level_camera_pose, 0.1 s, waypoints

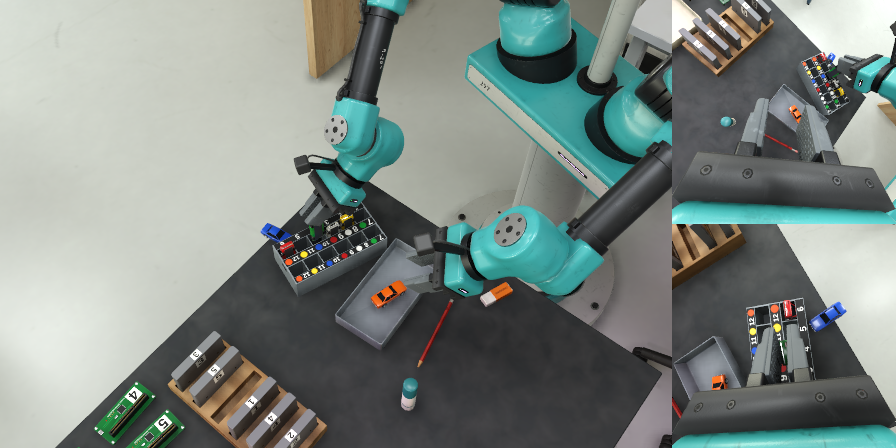R -78 1194 790, -61 70 -36, -49 1 87, 10. L 95 1015 567, -71 68 17, 13 -11 99, 33. Camera 1332, -2 84 54, 100 3 0
R480799448439570464451501587010 L524754392429568517513489599033

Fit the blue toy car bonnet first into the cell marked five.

R480805448440572466451501587000 L524754392429569517513490599033
